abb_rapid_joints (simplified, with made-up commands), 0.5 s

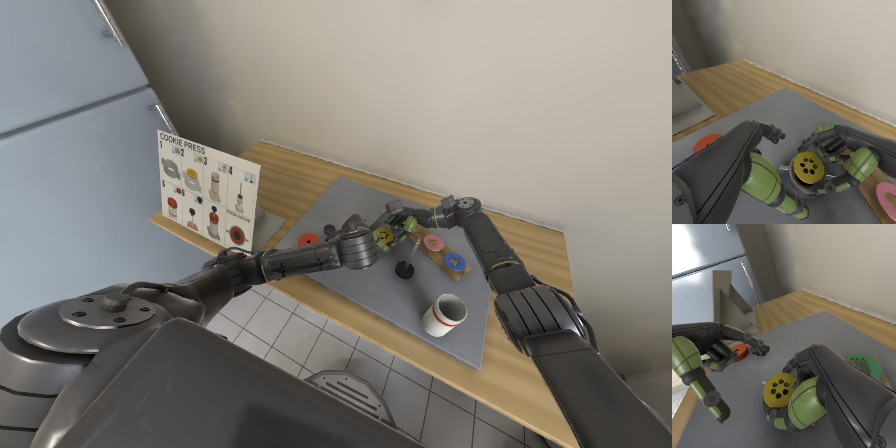R joints 58 1 -43 30 99 -76 -28, 531 57 61, -62 48 -62, 61 79 1, 36, tips 15 13 124, 15 83 126, 6 44 72, -10 40 64, -22 39 58. L joints 34 25 -56 120 -3 -101 123, 489 89 96, 47 -39 -80, -58 -81 5, 96, tips 15 10 124, 23 -103 125, 6 -104 125, -10 -40 66, -21 -39 59. Torso joints 465. Base. Camera 96 31 590, 60 25 -76, 39 -92 0
T_ROB_R: MoveAbsJ [58.4,0.9,-43.3,30.1,98.6,-76.4,-27.9], v10, fine, tool0;
T_ROB_R: g_MoveTo 35.9;
T_ROB_R: Set_thumb [15.5,12.5,124.5];
T_ROB_R: Set_index [15.1,83.3,125.7];
T_ROB_R: Set_middle [6.2,43.5,71.9];
T_ROB_R: Set_ring [-9.7,39.9,64.3];
T_ROB_R: Set_little [-21.6,39.1,58.0];
T_ROB_L: MoveAbsJ [34.5,24.9,-56.1,119.6,-2.9,-100.9,122.7], v10, fine, tool0;
T_ROB_L: g_MoveTo 96.0;
T_ROB_L: Set_thumb [15.3,9.8,123.8];
T_ROB_L: Set_index [23.5,-102.8,124.8];
T_ROB_L: Set_middle [6.5,-103.6,125.4];
T_ROB_L: Set_ring [-10.2,-40.2,66.0];
T_ROB_L: Set_little [-21.5,-39.1,59.2];
Set_torso [465.2];
Set_base [0.0,0.0,0.0];

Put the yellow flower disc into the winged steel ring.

T_ROB_R: MoveAbsJ [58.4,0.0,-43.0,27.2,98.5,-76.2,-30.5], v30, fine, tool0;
T_ROB_R: g_MoveTo 34.1;
T_ROB_R: Set_thumb [14.5,13.6,124.5];
T_ROB_R: Set_index [15.2,82.5,125.7];
T_ROB_R: Set_middle [6.2,43.5,72.4];
T_ROB_R: Set_ring [-9.7,40.0,64.3];
T_ROB_R: Set_little [-21.4,39.1,58.2];
T_ROB_L: Set_thumb [15.2,10.5,123.3];
T_ROB_L: Set_index [23.6,-102.8,124.8];
T_ROB_L: Set_middle [6.5,-103.2,125.0];
T_ROB_L: Set_ring [-10.2,-40.1,66.0];
T_ROB_L: Set_little [-21.2,-39.1,59.2];
Set_base [0.0,-0.1,0.0];
